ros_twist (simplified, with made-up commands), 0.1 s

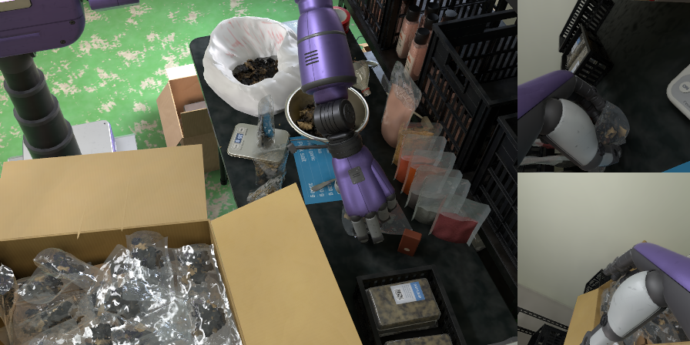R 687 -14 1224, 15 99 -6, 98 -16 -14, 168, tips 26 -18 216, 37 182 218, 7 183 219, -22 184 213, -49 181 180. L 755 898 786, 2 30 -95, -100 1 -2, 65, tips 27 -33 218, 41 -124 219, 11 -124 219, -17 -71 113, -38 -69 102. Camera 1552 389 2194, -59 15 -79, 25 97 0

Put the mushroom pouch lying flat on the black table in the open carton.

right_twist: {linear: {x: 0.000, y: 0.000, z: 0.000}, angular: {x: 0.00, y: 0.00, z: 0.00}}
right_gripper: {position: 0.168}
right_thumb: {thumb_x: 0.000, thumb_y: 0.000, thumb_z: 0.000}
right_index: {index_x: 0.000, index_y: 0.000, index_z: 0.000}
right_middle: {middle_x: 0.000, middle_y: 0.000, middle_z: 0.000}
right_ring: {ring_x: 0.000, ring_y: 0.000, ring_z: 0.000}
right_little: {little_x: 0.000, little_y: 0.000, little_z: 0.000}
left_twist: {linear: {x: -0.004, y: 0.001, z: 0.063}, angular: {x: 0.00, y: 0.00, z: 0.00}}
left_gripper: {position: 0.063}
left_thumb: {thumb_x: 0.000, thumb_y: 0.011, thumb_z: 0.003}
left_index: {index_x: 0.000, index_y: 0.000, index_z: 0.000}
left_middle: {middle_x: 0.000, middle_y: 0.000, middle_z: 0.000}
left_ring: {ring_x: 0.000, ring_y: 0.000, ring_z: 0.000}
left_little: {little_x: 0.000, little_y: 0.000, little_z: 0.000}
